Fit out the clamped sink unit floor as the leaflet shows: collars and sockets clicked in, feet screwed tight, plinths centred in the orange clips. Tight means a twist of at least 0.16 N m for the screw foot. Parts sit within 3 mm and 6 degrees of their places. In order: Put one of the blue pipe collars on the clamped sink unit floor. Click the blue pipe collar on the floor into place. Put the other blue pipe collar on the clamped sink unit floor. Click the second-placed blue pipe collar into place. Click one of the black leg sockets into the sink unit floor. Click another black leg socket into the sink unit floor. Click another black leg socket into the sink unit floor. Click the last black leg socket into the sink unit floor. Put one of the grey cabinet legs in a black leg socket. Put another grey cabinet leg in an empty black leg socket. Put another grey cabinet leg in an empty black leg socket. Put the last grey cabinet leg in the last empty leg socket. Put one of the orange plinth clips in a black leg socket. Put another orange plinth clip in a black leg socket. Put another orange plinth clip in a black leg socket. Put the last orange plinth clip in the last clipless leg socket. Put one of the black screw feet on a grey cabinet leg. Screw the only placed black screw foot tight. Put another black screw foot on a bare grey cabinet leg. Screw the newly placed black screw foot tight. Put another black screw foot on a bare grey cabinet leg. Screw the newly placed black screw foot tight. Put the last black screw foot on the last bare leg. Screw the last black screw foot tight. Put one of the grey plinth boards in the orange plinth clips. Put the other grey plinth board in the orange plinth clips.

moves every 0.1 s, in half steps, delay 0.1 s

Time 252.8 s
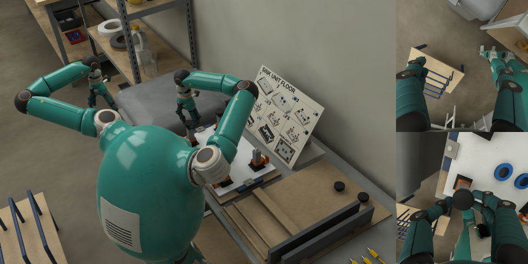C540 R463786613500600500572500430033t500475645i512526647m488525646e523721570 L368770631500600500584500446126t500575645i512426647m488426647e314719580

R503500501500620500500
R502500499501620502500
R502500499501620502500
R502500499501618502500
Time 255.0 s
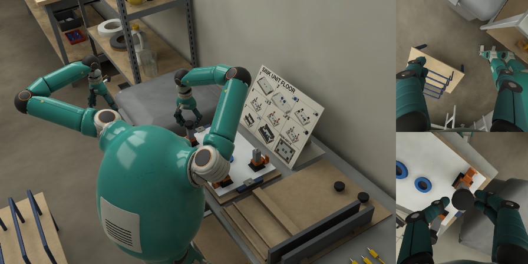C540 R464786613500600500408500538046t500468646i512531647m488531647e516704566 L368770631500600500584500446126t500575645i512426647m488426647e314719580

R501500502500400500500
R503500501500384500500
R501500502500382500500
R498500501500380500500
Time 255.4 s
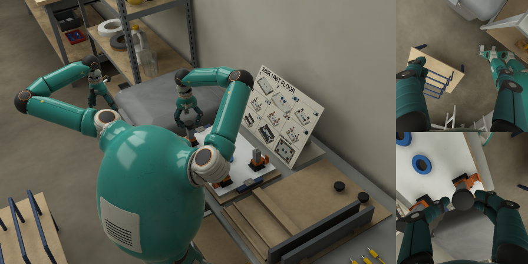C540 R464786613500600500402500482046t500468646i512531647m488531647e519708567 L368770631500600500584500446126t500575645i512426647m488426647e314719580

R498500501502380499500
R498500501502382499500
R498500501499382498500
R498500501499382498500
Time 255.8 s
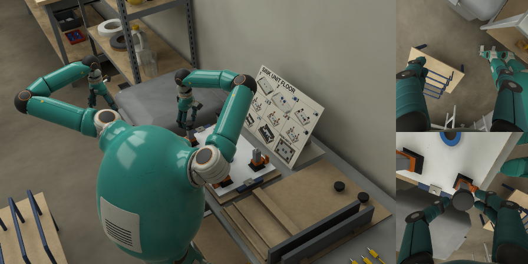C540 R464786614500600500453500412046t500468646i512531647m488531647e522714568 L368770631500600500584500446126t500575645i512426647m488426647e314719580

R498500501500382500500e503516503
R498500501500380500500
R500500500502380499500
R499502498500382500500
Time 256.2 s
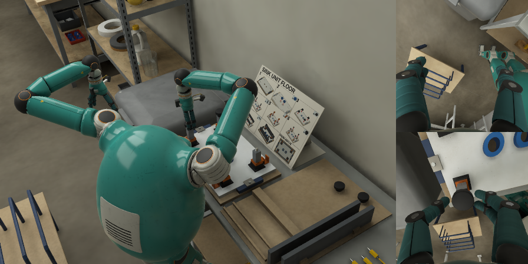C540 R463786614500600500539500408046t500468646i512531647m488531647e522719569 L368770631500600500584500446126t500575645i512426647m488426647e314719580

R499500498500382500500
R497500499500380500500
R499500498502380499500
R499500498502382499500
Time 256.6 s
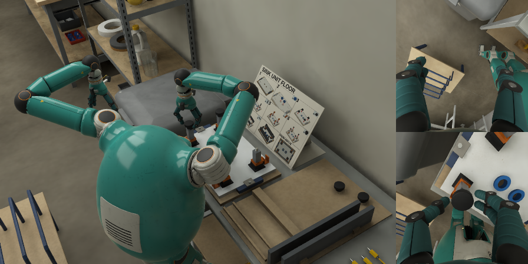C540 R463786613500600500596500473046t500468646i512531647m488531647e524723570 L368770631500600500584500446126t500575645i512426647m488426647e314719580

R501500497500382500500
R501500497500380500500e503508501
R502500499500380500500
R500500500502382499500
